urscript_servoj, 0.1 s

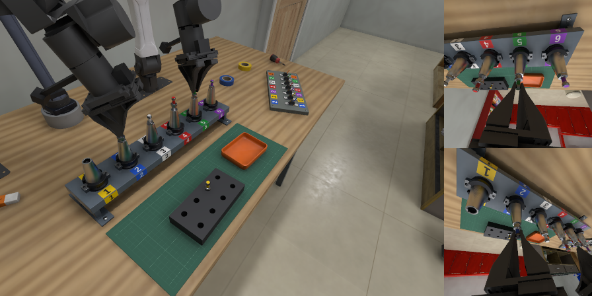R joints 44 8 90 57 92 5, 331 -47 149, 33 26 -91, -62 79 0, 10. L joints 20 -5 103 57 89 -2, 350 194 150, 39 -16 -91, 38 93 0, 10. Camera 686 -269 472, -32 65 -69, 85 52 9
servoj([0.7597, 0.1408, 1.5686, 0.9993, 1.6124, 0.0834]) # right
rq_move(223) # right
servoj([0.3476, -0.0951, 1.8062, 0.9974, 1.5558, -0.0362]) # left
rq_move(223) # left

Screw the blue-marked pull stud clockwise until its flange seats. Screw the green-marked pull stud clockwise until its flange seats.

servoj([0.8021, 0.1680, 1.5327, 1.0602, 1.8065, 0.5271]) # right
rq_move(255) # right
servoj([0.2951, -0.0727, 1.7818, 1.0455, 1.3529, -0.4910]) # left
rq_move(255) # left
